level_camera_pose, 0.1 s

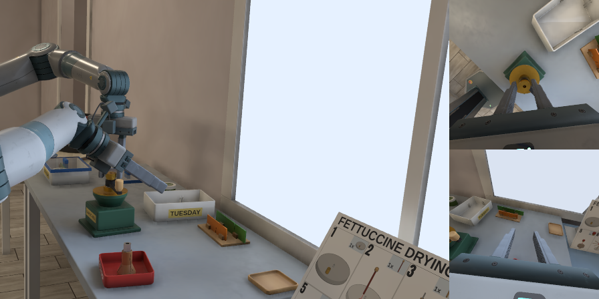R -144 308 1147, 68 57 46, 56 0 -83, 50. L -301 354 1392, 0 100 0, 100 0 -6, 40. Base. Camera 514, 1 18 98, 100 -7 0
R464577537568557546556500417050 L425589598500600500600500494040 B500500500

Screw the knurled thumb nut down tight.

L425589598500600500591500542040
